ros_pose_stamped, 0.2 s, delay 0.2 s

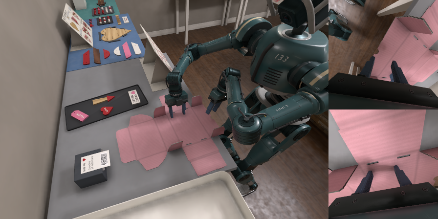R 476 -101 17, -1 21 -98, -100 -6 0, 59. L 318 -31 59, 34 2 -94, 87 37 32, 47. Base. Camera 695 557 756, -15 -69 -71, -96 27 -5
right_pose: {position: {x: 0.4764, y: -0.1009, z: 0.0166}, orientation: {x: -0.726, y: 0.680, z: 0.076, w: 0.072}}
right_gripper: {position: 0.0595}
left_pose: {position: {x: 0.3180, y: -0.0313, z: 0.0594}, orientation: {x: 0.552, y: 0.816, z: 0.106, w: 0.135}}
left_gripper: {position: 0.0466}
base: {forward: 0.0000, left: 0.0000, turn_left: 0.000}

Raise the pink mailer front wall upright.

right_pose: {position: {x: 0.4754, y: -0.0999, z: 0.0128}, orientation: {x: -0.725, y: 0.681, z: 0.079, w: 0.072}}
left_pose: {position: {x: 0.3146, y: -0.0533, z: 0.0259}, orientation: {x: 0.660, y: 0.706, z: 0.187, w: 0.174}}
left_gripper: {position: 0.0496}
base: {forward: 0.0001, left: 0.0000, turn_left: 0.000}
